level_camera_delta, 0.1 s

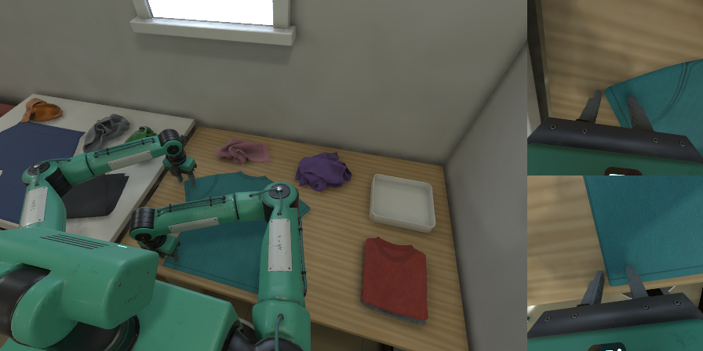R -355 850 374, 0 100 0, 96 0 -28, 38. L -353 847 690, 0 100 0, 96 0 -29, 45. Base. Camera 871, -4 77 64, 100 5 0

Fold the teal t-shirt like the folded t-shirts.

R500501501 L500502500
